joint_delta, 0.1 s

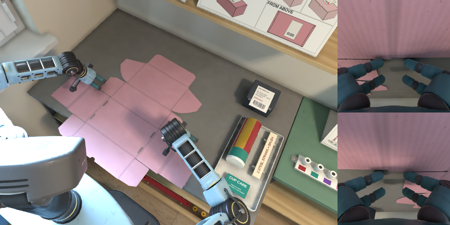R joints 53 27 -70 107 -142 93 160, 481 -57 3, 37 0 -93, 0 100 0, 34, tips 19 -25 110, 19 25 109, -19 24 109, -19 -24 109. L joints 84 84 -102 107 -108 52 119, 486 413 3, 38 0 -92, 0 100 0, 34, tips 19 25 109, 19 -25 109, -19 -25 109, -19 25 109. Torso joints 604. Base. Camera 93 -198 940, 42 23 -88, 56 -83 5

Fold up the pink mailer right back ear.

R498498497496495495502502t500500500i500502501m500500500r500500500 L497502498500499496501501t500500500i500499501m500500500r500500500 B500500500
